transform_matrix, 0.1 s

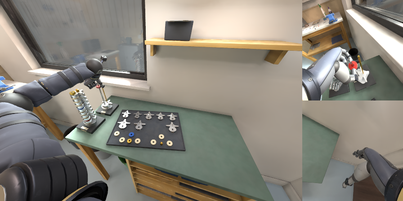R 515 -359 279, 0 0 -100, 100 0 0, 96, tips 15 -12 123, 21 106 124, 4 106 125, -13 107 122, -28 104 102. L 472 663 219, 36 10 -93, 26 -96 -1, 15, tips 16 -26 107, 18 -67 108, 6 -45 63, -10 -43 56, -22 -42 51. Base. Head 30 36. Camera 125 44 554, 70 41 -59, 51 -86 0
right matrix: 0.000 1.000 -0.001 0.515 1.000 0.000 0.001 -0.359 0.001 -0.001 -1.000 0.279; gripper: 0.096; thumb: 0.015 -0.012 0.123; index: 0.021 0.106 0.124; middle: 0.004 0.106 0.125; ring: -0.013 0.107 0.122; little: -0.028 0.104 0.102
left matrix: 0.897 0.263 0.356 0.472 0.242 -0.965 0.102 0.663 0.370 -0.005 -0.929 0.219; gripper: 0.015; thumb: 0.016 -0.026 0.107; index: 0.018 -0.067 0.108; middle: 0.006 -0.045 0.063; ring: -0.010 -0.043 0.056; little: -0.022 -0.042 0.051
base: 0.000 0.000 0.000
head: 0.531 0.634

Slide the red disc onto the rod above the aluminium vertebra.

left matrix: 0.897 0.262 0.356 0.472 0.242 -0.965 0.101 0.663 0.370 -0.004 -0.929 0.168; gripper: 0.000; thumb: 0.016 -0.032 0.104; index: 0.019 -0.058 0.104; little: -0.022 -0.041 0.052
head: 0.530 0.633
